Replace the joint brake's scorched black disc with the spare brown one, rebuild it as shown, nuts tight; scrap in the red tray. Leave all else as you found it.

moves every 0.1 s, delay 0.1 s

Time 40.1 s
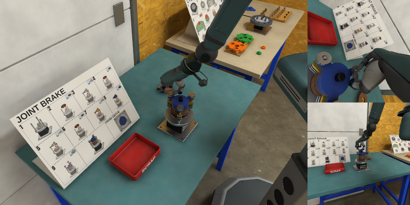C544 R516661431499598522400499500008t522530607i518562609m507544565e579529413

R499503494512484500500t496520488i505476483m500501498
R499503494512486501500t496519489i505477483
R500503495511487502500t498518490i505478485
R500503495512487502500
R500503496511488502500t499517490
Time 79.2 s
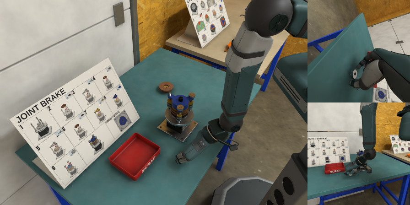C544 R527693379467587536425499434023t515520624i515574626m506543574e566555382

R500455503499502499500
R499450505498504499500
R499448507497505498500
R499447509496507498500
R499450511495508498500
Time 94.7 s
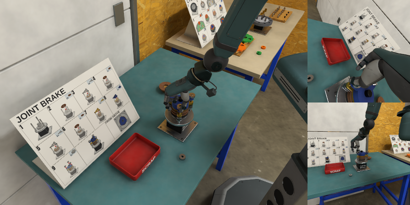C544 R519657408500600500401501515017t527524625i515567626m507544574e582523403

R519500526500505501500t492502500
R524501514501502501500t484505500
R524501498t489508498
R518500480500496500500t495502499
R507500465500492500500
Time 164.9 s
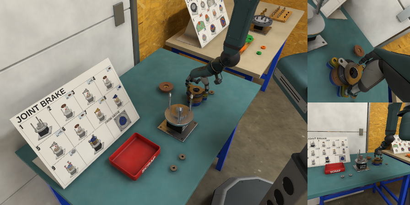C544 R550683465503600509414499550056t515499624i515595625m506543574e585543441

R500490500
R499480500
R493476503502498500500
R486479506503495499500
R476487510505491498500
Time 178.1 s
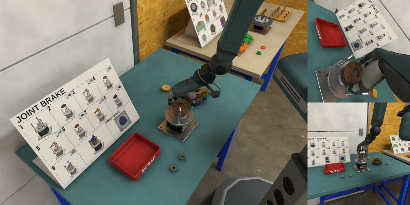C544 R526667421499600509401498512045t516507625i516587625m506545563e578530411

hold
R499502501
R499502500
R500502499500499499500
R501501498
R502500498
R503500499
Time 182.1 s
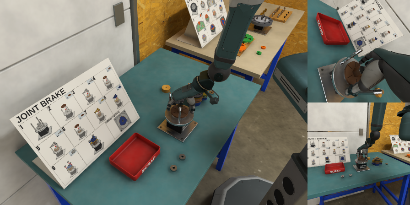C544 R527675420499600509401498512055t515499625i515596625m506543571e574536412

hold
R500495500m500500501
R500489500
R501482500
R501476500
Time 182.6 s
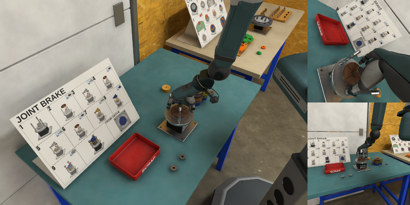C544 R526672420499600509401498512055t515499625i515595625m506543574e576533411

R500470500
R500466500
R500467500
R501471501
R503477505500501499500
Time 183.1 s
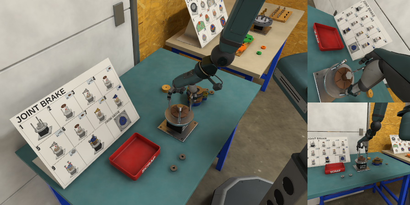C544 R527656420499600509401498512055t515499625i515595625m506543574e586520409

R505484510500502499500
R509491517500504500500
R512496524500506500500
R517499532500508500500
R521500540500510500500
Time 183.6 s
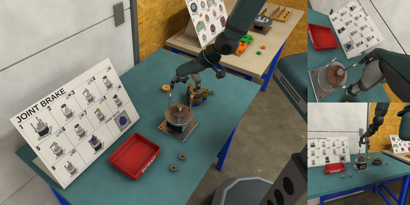C544 R531650428500600509402499519055t515499625i515595625m506543574e591516413

R524500546500512500500
R525502548500513500500
R525510547500512500500
R523520543500511500500
R519531538500510500500
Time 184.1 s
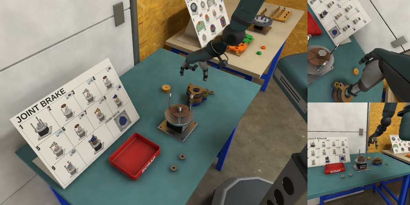C544 R543653450502600509408498539055t515499625i515595625m506543574e594518426

R516538532500508500500
R513538525501506500500
R510533518501504500500
R507526511
R504519505500501500500
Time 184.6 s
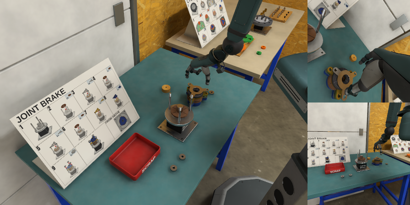C544 R549669463503600508413499549055t515499625i515595625m506543574e589530436

R501511502
hold
hold
hold
hold
R501510500t500502500i500498500
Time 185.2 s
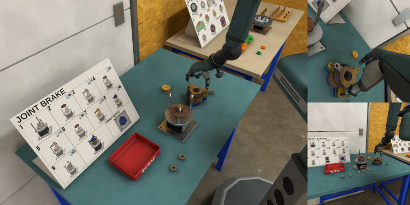C544 R549674464503600509413499550055t515499625i515595625m506543574e588535439

R501520499t500504501i500494501
R501522499t500502500i500498500
R500517500t500505500i500494500m500500499
R500510500t501512500i501488500m500500497
Rt501500500i500499500m500500501
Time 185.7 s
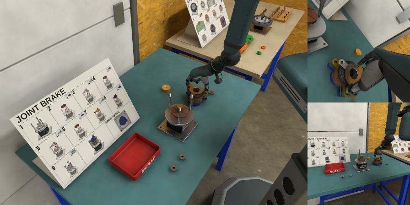C544 R550683464504600508413499550047t515504625i515588626m506543574e584543441

Rt500495499i500507499m500500501
Rt500493499i500510499
Rt500501499i500496500
Rt500504500i500494500
Rt500506500i500494500
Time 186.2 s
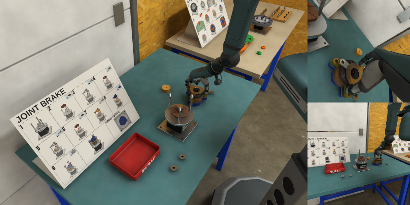C544 R550683464503600509413499550048t515503624i515588625m506543574e584543441

Rt500506500i500495500
Ri500494500
Rt500499500i500499500
Rt500509500i500491500m500500499
Rt501520498i502481498m500500497
Rt502528496i503474495
Rm500500497
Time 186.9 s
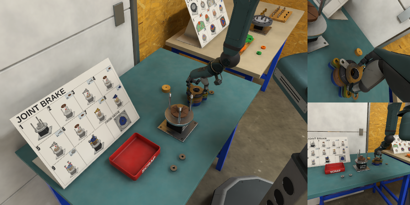C544 R550683464503600509413499550039t515509624i515582625m506544572e584543441

Rt502528496i502473495m500500497
Rm500500497
Rm500500497
R500499500
R500493500m500500497
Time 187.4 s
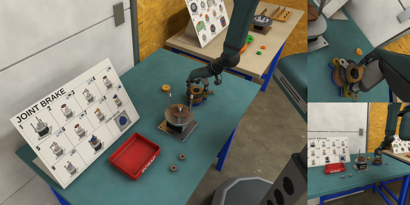C544 R550683464503600508413499550038t515509624i515581625m506544568e584543441

R500485500
R499474498t502529495m500500497
R498467494500498500500t501524494i502477494m500501498
R494460488500497500500t500514496i501487496m500501498
R491457483500495500500t498489505i497510505m500500511
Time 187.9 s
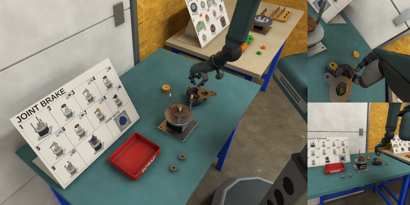C544 R549672462503600509413499549000t517540619i518552620m506544563e589531436

R493471487t499490505i498510506m500499511
R497489494t499494504i498507504
Rt500502501i500498501
Rt500506500i501495500
Rt500506500i501495500
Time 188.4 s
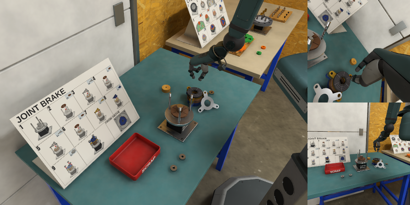C544 R546662458503600509411498545003t515533624i516560626m506543574e591524431

Rt500505500i501494500
Rt500505500i500495500
R501500500501499500500t500490500i499509500
R502501499502497500500t500477500i499524500
R503503497504495500500t500466500i499535500
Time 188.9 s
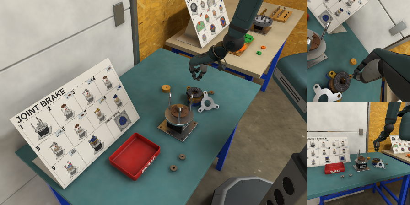C544 R547662458503599510410498544002t515534625i516559626m506543574e591524431

R505505496506493500500t500472499i500528499
R506507496507492500500
R507508495509490499500i500506499
R508509494510489499500t500498500
R509509493511488499500
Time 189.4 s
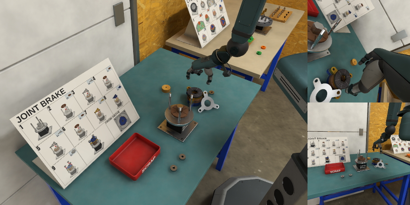C544 R549665456501597523405494530051t515502624i515592625m506543574e589528432

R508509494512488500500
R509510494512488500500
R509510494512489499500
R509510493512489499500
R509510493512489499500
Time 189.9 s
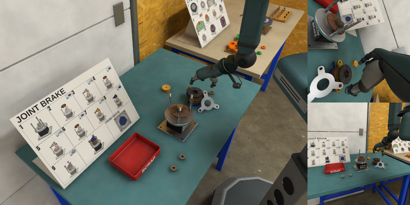C544 R554669454496591542401492509051t515501624i515592625m506543574e584535433

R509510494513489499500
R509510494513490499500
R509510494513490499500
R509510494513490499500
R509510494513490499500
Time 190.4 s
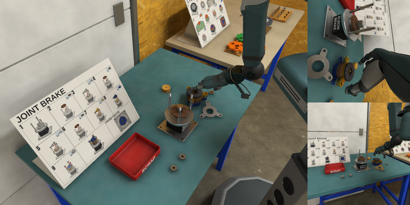C544 R558674451488579560401494488051t515501624i515592625m506543574e579546434

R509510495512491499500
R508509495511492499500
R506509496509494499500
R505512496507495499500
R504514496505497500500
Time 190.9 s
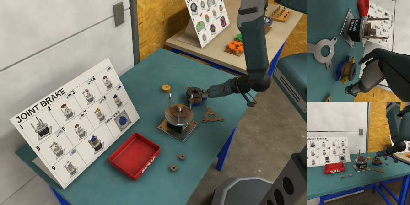C544 R561679449480566572404500474051t515501624i515592625m506543574e575558435

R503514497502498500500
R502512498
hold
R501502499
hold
